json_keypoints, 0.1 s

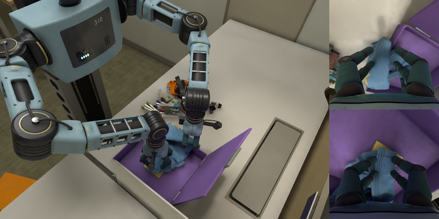R 467 -89 785, 0 0 -100, -85 -53 0, 29, tips 19 -23 131, 19 23 131, -19 23 131, -19 -23 131. L 526 41 826, 0 0 -100, 43 -90 0, 44, tips 19 30 131, 19 -30 131, -19 -30 131, -19 30 131. Base. Camera 745 -386 1563, -40 50 -77, 78 62 0
{"right": {"points": [467.4, -89.6, 905.3, 488.0, -76.3, 785.3, 446.0, -102.4, 785.4], "thumb": [18.5, -22.9, 131.1], "index": [18.6, 22.8, 131.1], "middle": [-18.6, 22.6, 131.1], "ring": [-18.6, -22.6, 131.0]}, "left": {"points": [525.6, 40.8, 945.6, 539.8, 12.2, 825.6, 512.1, 69.8, 825.6], "thumb": [18.7, 30.2, 130.9], "index": [18.6, -30.0, 130.6], "middle": [-18.6, -30.0, 130.9], "ring": [-18.6, 30.2, 130.7]}, "base": [0.0, 0.0, 0.000]}

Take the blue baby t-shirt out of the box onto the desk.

{"right": {"points": [467.6, -90.4, 903.7, 488.4, -76.9, 783.7, 446.1, -103.3, 783.7], "thumb": [18.5, -23.5, 131.2], "ring": [-18.6, -23.5, 131.0]}, "left": {"points": [525.7, 40.8, 945.9, 539.9, 12.1, 825.9, 512.1, 69.8, 825.9], "thumb": [18.7, 30.4, 131.0], "index": [18.6, -29.4, 130.5], "middle": [-18.6, -30.3, 130.9], "ring": [-18.6, 30.0, 130.8]}}
